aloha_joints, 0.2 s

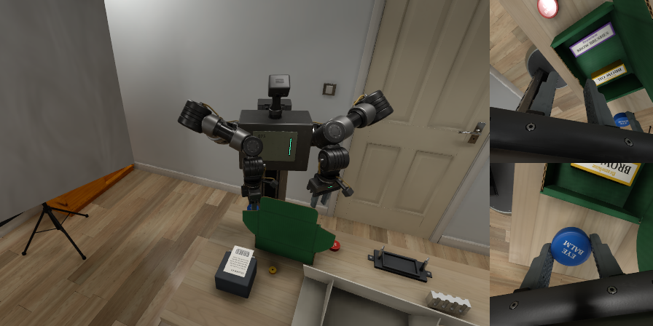R joints 128 12 -116 114 -59 26 -91, 453 -92 124, 1 0 -100, 98 22 1, 48. L joints 135 14 -124 90 -68 50 8, 519 152 226, -12 -6 -99, 45 -89 0, 35. Torso joints 691. Base. Camera 1245 -62 871, -83 -6 -55, -7 100 -1
[2.352, 0.250, -2.159, 1.576, -1.193, 0.879, 0.145, 0.32, 2.230, 0.206, -2.031, 1.997, -1.022, 0.456, -1.596, 0.43, 0.691, 0.000, 0.000, 0.000]

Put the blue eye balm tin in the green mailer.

[2.396, 0.196, -2.253, 1.529, -1.162, 0.936, -0.158, 0.32, 2.230, 0.206, -2.031, 1.996, -1.022, 0.458, -1.596, 0.41, 0.691, 0.000, 0.000, 0.000]
